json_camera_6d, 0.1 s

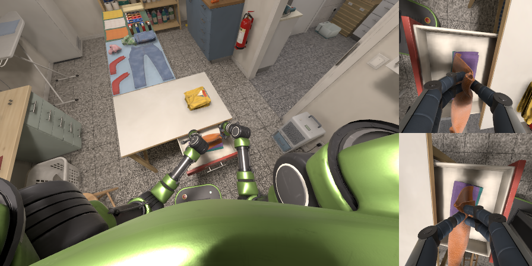R 157 7 912, -8 30 95, 52 83 -21, 0, tips 0 -9 144, 12 4 146, -12 5 145. L -31 58 887, -2 28 96, -35 -90 26, 0, tips 0 10 146, 12 -7 147, -12 -6 147. Base. Head -9 63. Camera 1743, 0 -45 -89
{"right": {"position": [0.157, 0.007, 0.912], "rotation": [0.850, -0.477, 0.225, 0.521, 0.827, -0.214], "gripper": 0.000, "thumb": [0.000, -0.009, 0.144], "index": [0.012, 0.004, 0.146], "middle": [-0.012, 0.005, 0.145]}, "left": {"position": [-0.031, 0.058, 0.887], "rotation": [-0.938, 0.327, -0.116, -0.346, -0.903, 0.256], "gripper": 0.000, "thumb": [0.000, 0.010, 0.146], "index": [0.012, -0.007, 0.147], "middle": [-0.012, -0.006, 0.147]}, "base": [0.000, 0.000, 0.000], "head": [-0.152, 1.100]}

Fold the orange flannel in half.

{"right": {"position": [0.149, -0.001, 0.942], "rotation": [0.850, -0.477, 0.224, 0.519, 0.832, -0.196], "gripper": 0.000, "thumb": [0.000, 0.016, 0.129], "index": [0.012, -0.016, 0.135], "middle": [-0.012, -0.013, 0.136]}, "left": {"position": [-0.038, 0.051, 0.917], "rotation": [-0.938, 0.328, -0.111, -0.346, -0.907, 0.241], "gripper": 0.000, "thumb": [0.000, -0.019, 0.128], "index": [0.012, 0.016, 0.135], "middle": [-0.012, 0.016, 0.134]}, "base": [0.000, 0.000, 0.000], "head": [-0.152, 1.100]}
